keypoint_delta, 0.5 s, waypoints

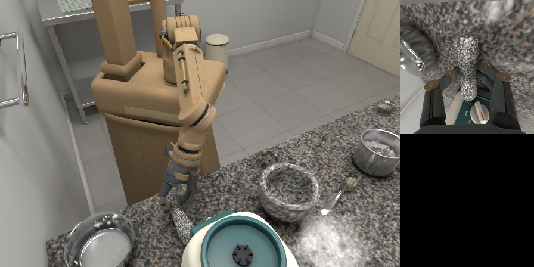R -66 523 345, -24 93 -29, 81 36 46, 20, tips 0 -17 121, 10 18 122, -10 18 123. Camera 574, -1 66 75, 100 2 0

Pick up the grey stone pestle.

R498498505512506505488495491t500525487i500478491m500478491
